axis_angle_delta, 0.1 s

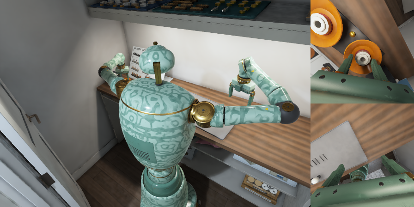R 370 -335 1087, -2 0 -100, -39 -92 1, 110. L 461 640 921, 1 -1 -100, -55 83 -1, 54. Base. Camera -541 -443 1772, 62 48 -63, 54 -83 -10

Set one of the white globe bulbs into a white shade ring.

right position: 0.0 0.0 0.0
left position: -0.3 -1.4 2.2; rotation: 0.00 0.01 1.00 3.5; gripper: 5.9
base: 0.0 0.0 0.0
